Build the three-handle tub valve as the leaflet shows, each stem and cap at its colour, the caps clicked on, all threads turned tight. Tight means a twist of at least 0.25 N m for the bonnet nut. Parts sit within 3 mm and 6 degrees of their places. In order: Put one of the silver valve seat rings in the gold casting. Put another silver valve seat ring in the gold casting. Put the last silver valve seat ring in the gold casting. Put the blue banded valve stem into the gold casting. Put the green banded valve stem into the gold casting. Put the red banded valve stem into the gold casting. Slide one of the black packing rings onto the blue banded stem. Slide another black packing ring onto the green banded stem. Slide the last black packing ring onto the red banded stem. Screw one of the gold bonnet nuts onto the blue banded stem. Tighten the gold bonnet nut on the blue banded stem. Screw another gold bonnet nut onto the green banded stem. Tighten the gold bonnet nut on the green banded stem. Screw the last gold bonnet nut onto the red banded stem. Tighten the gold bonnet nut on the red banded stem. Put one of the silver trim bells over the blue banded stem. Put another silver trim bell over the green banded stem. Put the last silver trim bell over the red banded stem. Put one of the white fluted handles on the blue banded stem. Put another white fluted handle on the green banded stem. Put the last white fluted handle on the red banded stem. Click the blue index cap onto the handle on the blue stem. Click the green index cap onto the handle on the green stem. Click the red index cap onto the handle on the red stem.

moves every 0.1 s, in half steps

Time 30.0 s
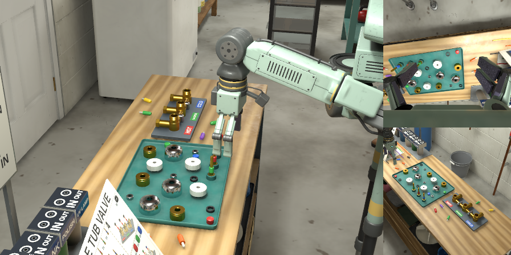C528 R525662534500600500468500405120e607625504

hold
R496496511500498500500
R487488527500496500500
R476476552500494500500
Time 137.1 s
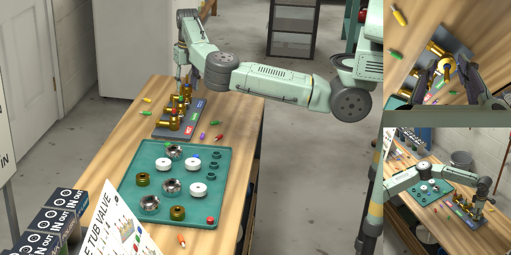C528 R498695694500600500589500546047e523646608

R500500500500412500500e500492502
R500500500500392500500
R500498500500390500500
R500500500500388500500e501496496
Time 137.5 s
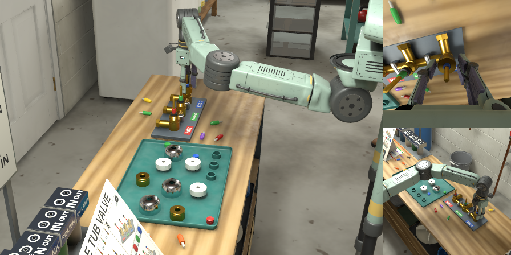C528 R498695694500600500531500595047e523645608

R500500500500388500500
R500500500500392500500e502492498
R500502500500392500500
R500500500500392500500e500496502
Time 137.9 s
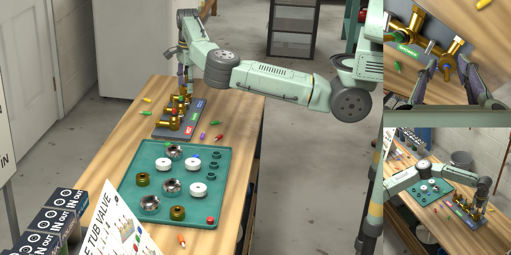C528 R498695694500600500454500589047e523644608

R500498500500390500500e502492498
R500498500500390500500
R500500500500390500500e502492498
R500502500502392500500
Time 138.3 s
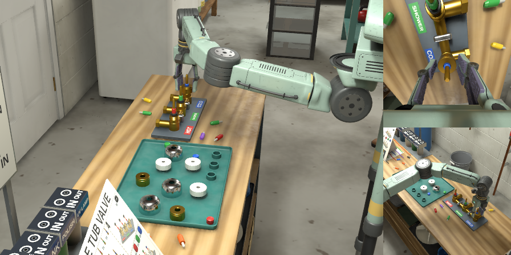C528 R498695694500600500408500539047e523643608

R500500500500390500500e502490500
R500500500500390500500
R500498500500390500500e502490500
R500500500502392500500
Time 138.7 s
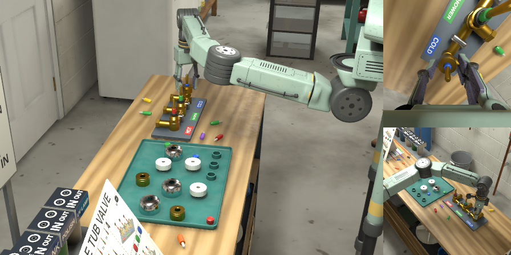C528 R498695694500600500412500453047e523641607

R500500500502390500500e502488498
R500500500500392500500
R500498500500390500500
R500500500500392500500e502490502
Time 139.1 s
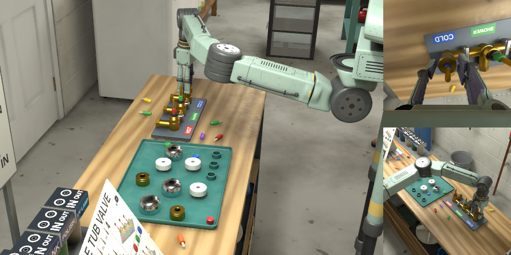C528 R498695694499600500472500404047e524639607

R500500500500392500500
R500498500502390500500e502486500
R500500500502390500500
R500500498500390500500e504486497
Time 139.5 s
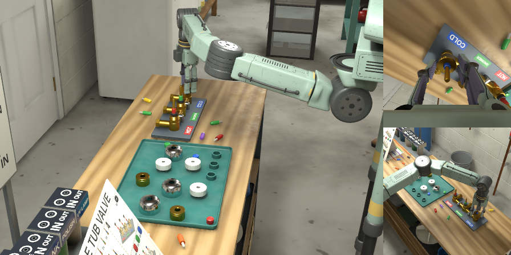C528 R498695694499600500540500408047e524637607

R500500500500392500500
R500500500500390500500e504484501
R500500500502394500500
R500498500502410500500
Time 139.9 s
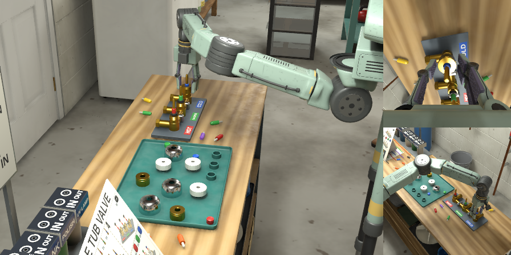C528 R498695694500600500596500471047e525634607

R500500500500432500500e503490504
R500500500500462500500
hold
hold
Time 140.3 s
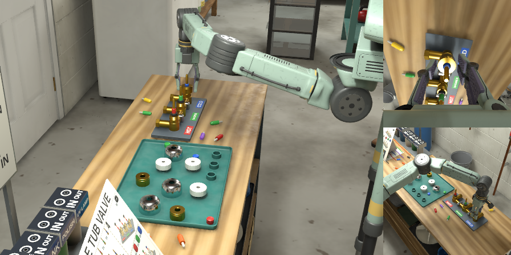C528 R498695694500600500600501495047e525633607

R500500500500502500460
R500500500500500500460
R500500500500500500460
R500502500500500500460
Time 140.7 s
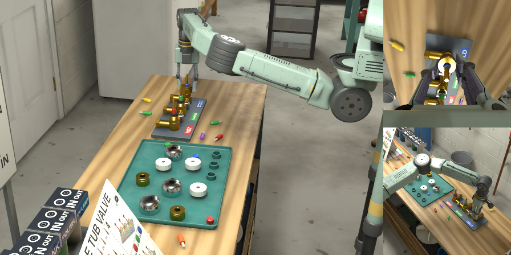C528 R498695694499600500600501494038e525633607

R500502500500500498490
R500502500500500498490
R500502500500500500490
hold
